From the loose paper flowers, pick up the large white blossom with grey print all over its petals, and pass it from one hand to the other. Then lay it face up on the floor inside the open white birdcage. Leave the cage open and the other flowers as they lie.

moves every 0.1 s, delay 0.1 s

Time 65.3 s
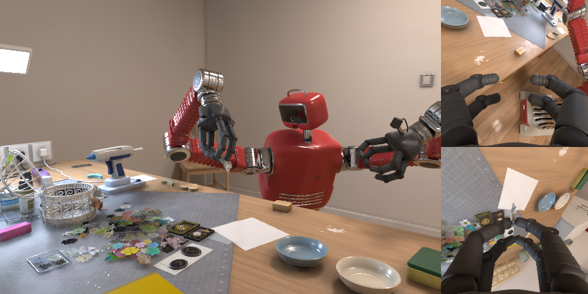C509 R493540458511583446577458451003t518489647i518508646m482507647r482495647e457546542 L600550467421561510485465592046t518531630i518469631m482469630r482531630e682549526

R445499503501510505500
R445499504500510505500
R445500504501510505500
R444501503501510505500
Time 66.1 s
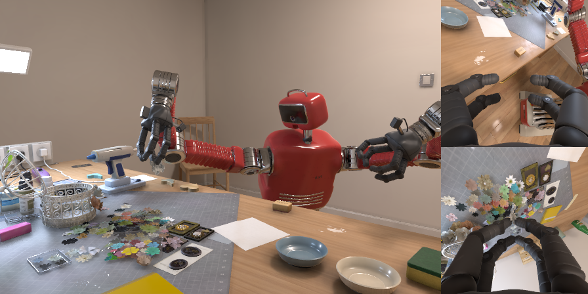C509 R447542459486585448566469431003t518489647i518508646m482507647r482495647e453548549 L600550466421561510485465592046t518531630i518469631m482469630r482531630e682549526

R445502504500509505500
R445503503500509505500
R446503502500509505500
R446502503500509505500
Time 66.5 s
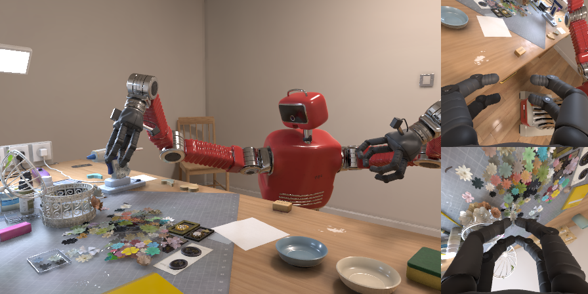C509 R424544460475584451558473423003t518489647i518508646m482507647r482495647e453547549 L600551466421561510485465592046t518531630i518469631m482469630r482531630e682549526

R444502503500510505500
R449501502501509505500
R456501502501507505500
R468500501500505504500
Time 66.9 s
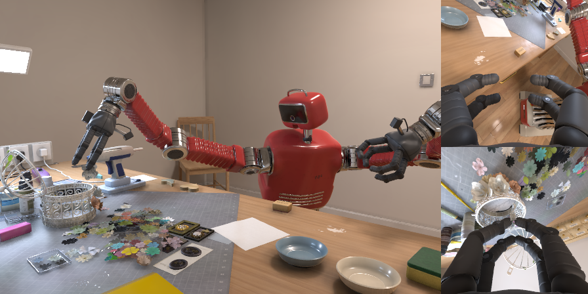C509 R402545461465583456550477417003t518489647i518508646m482507647r482495647e457543545 L600550466421561510485465592046t518531630i518469631m482469630r482531630e682549526

R485499501
R497497500
hold
hold
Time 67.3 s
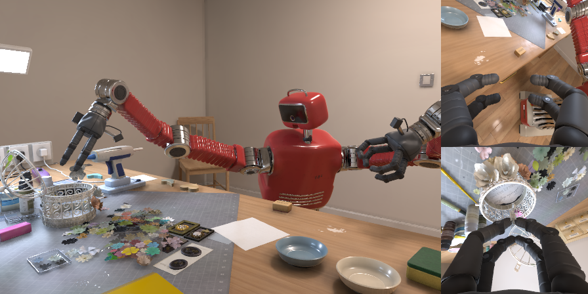C509 R398545461462582457549478415003t518489647i518508646m482507647r482495647e458542543 L600550467421561510485465592046t518531630i518469631m482469630r482531630e682549526

R497508496i500492497
R493519493
R491528491
R491529491
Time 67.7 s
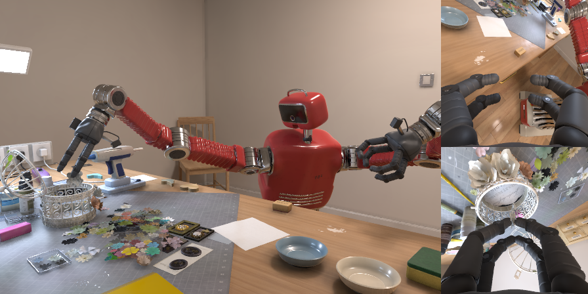C509 R395553458462582457549478415003t518489647i518508646m482507647r482495647e457545543 L600551466421561510485465592046t518531630i518469631m482469630r482531630e682549526

R492530491
R492530492
R493528493
R495522496
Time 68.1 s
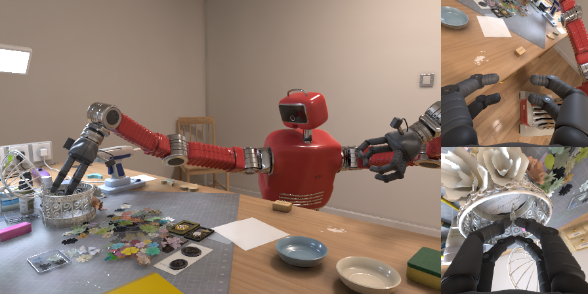C509 R392566454462582457549478415003t518489647i518508646m482507647r482495647e456551542 L600551466421561510485465592046t518531630i518469631m482469630r482531630e682549526

R496516498
R498511499
R499505500
hold
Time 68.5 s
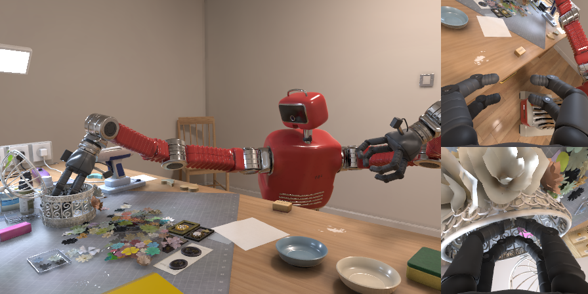C509 R391571453462582457549478416003t518489647i518508646m482507647r482495647e455554543 L600550466421561510485465592046t518531630i518469631m482469630r482531630e682549526

R500499501
hold
hold
hold
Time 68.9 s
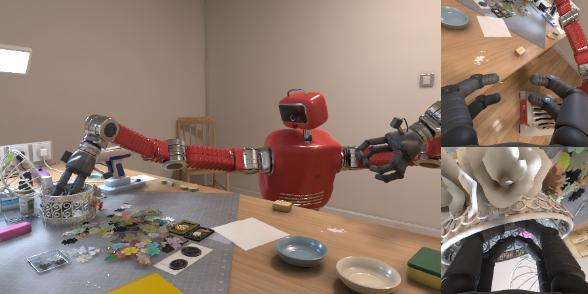C509 R391571454462582457549478416003t518489647i518508646m482507647r482495647e455554543 L600550467421561510485465592046t518531630i518469631m482469630r482531630e682549526

Rt500502499i500496498m500496498r500504498
Rt500501500i500499500m500499500r500501500
Rt500499500i500501500m500501500r500499500
hold
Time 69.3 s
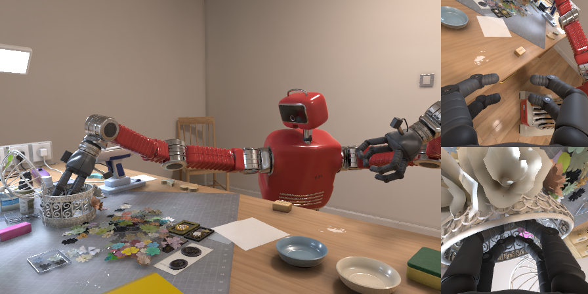C509 R391571454462582457549478416005t518488647i518509647m482508647r482494647e455554543 L600550467421561510485465592046t518531630i518469631m482469630r482531630e682549526

Rt500499500i500501500m500501500r500499500
Rt500499500i500501500m500501500r500499500
Rt500495500i500506500m500505500r500495500
Rt500494500i500507500m500508500r500491500
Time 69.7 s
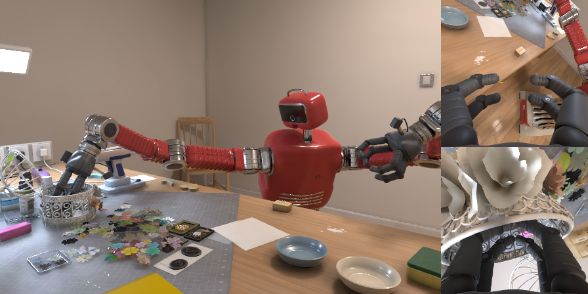C509 R391571453462582457549478416009t518486647i518511647m482509647r482492647e455554543 L600550466421561510485465592046t518531630i518469631m482469630r482531630e682549526

Rt500496500
Rt500499500i500503500
Rt500502500
hold
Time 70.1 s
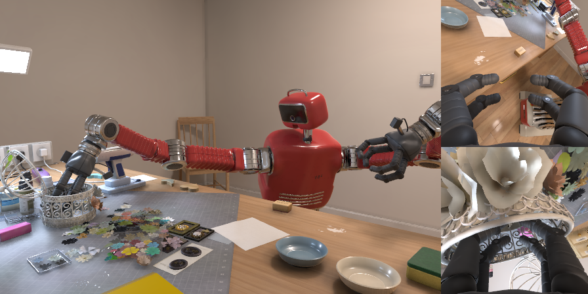C509 R391571454462582457549478416018t518482647i518516647m482516647r482484647e455554543 L600550467421561510485465592046t518531630i518469631m482469630r482531630e682549526

R500499501502500501500
R499499502506500503500
R499499503509500505500
R500498504510500506500
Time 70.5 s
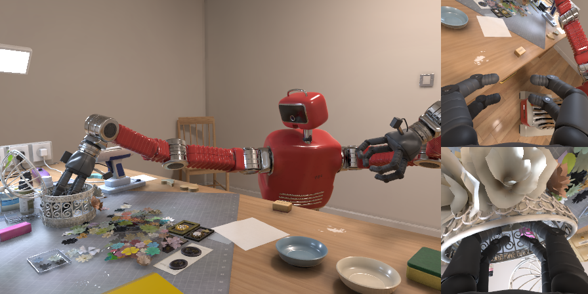C509 R391572454459583463550486414016t518484647i518516647m482516647r482484647e457553540 L600550466421561510485465592046t518531630i518469631m482469630r482531630e682549526

R500492506509500505500
R502481505
R504472506
R506469507
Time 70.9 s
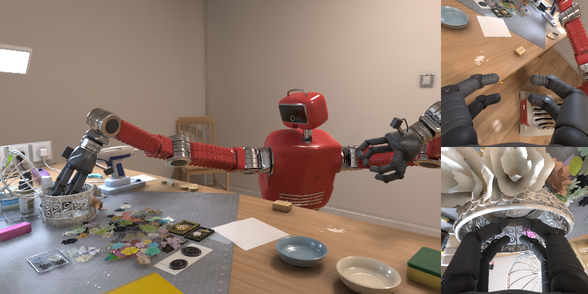C509 R391566456455584469550495414016t518484647i518516647m482516647r482484647e460548537 L600550466421561510485465592046t518531630i518469631m482469630r482531630e682549526

R508466510t500497500i500502500m500502500r500497500
R512462513t500494500i500506500m500506500r500494500
R514459516498501499500t500491500i500509500m500509500r500491500e498486512
R517455517495501498500t500490500i500511500m500511500r500489500e495486515
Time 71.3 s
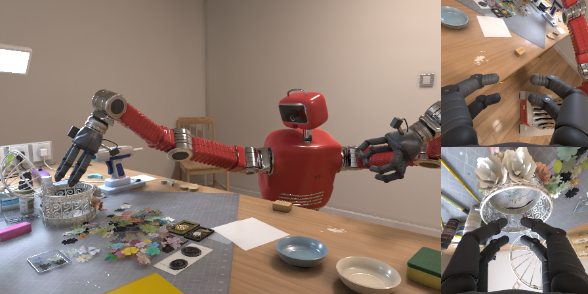C509 R396551461456584468550494413026t518478647i518521647m482521647r482479647e460542540 L600550466421561510485465592046t518531630i518469631m482469630r482531630e682549526

R517459516494500497500t500489500i500512500m500512500r500488500e495489514
R514467512493500496500t500489500i500512500m500512500r500488500 L500498501500500500500
R510478508495500496500t500488500i500512500m500512500r500488500
R505489504497500498500t500489500i500512500m500512500r500488500
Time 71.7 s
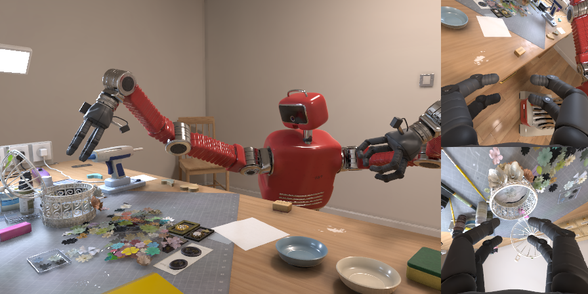C509 R402537466460583461549484414054t518465647i518535647m482535647r482466647e459539544 L600551466421561510485465592046t518531630i518469631m482469630r482531630e682550526

L500498501
Rm500505499r500495499
hold
hold
hold
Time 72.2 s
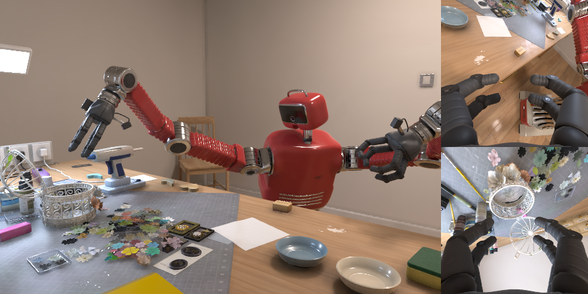C509 R402537466460583461549483414069t518457647i518543647m482543646r482457646e458539545 L600550467421561510485465592046t518531630i518469631m482469630r482531630e682550526

R499499500
hold
hold
hold
hold
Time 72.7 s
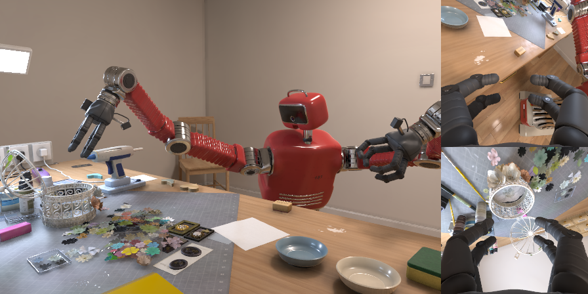C509 R402537466460583461549483414069t518457647i518543647m482543646r482457646e459539545 L600550467421561510485465592046t518531630i518469631m482469630r482531630e682550526

hold
hold
hold
hold
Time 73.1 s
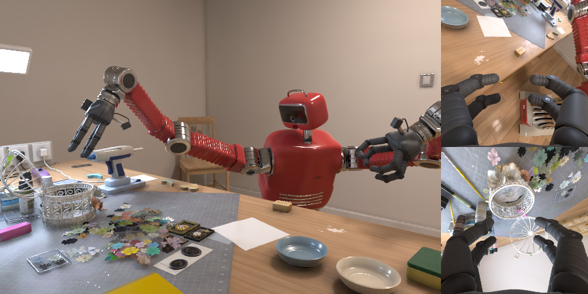C509 R402537466460583461549483414069t518457647i518543647m482543646r482457646e459539545 L600550467421561510485465592046t518531630i518469631m482469630r482531630e682550526

hold
hold
hold
hold
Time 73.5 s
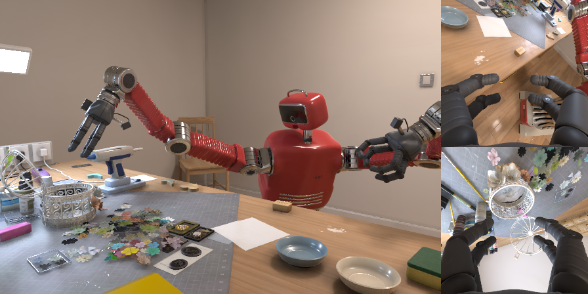C509 R402537466460583461549483414069t518457647i518543647m482543646r482457646e459539545 L600550467421561510485465592046t518531630i518469631m482469630r482531630e682550526

done
